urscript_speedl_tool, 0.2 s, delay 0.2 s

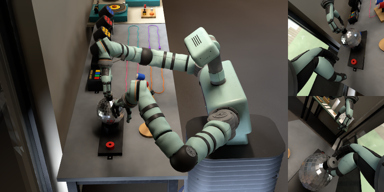R -172 907 1327, 3 100 1, -8 1 -100, 34, tips 13 16 105, 20 62 106, 5 62 106. L -100 895 1128, 0 100 0, 79 0 -61, 44, tips 13 -11 104, 20 -67 106, 5 -68 105. Base. Camera 1149, -1 57 82, 100 1 0

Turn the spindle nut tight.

speedl(in_tool([-0.004, 0.005, -0.004, -0.02, -0.03, -0.63]), a=5) # right
rq_move(148) # right
set_thumb([0.000, 0.000, 0.000]) # right
set_index([0.000, 0.000, 0.000]) # right
set_middle([0.000, 0.000, 0.000]) # right
speedl(in_tool([-0.004, 0.003, 0.001, 0.00, 0.00, 0.00]), a=5) # left
rq_move(115) # left
set_thumb([0.000, 0.000, 0.000]) # left
set_index([0.000, 0.000, 0.000]) # left
set_middle([0.000, 0.000, 0.000]) # left
set_base([0.000, 0.000, 0.00])
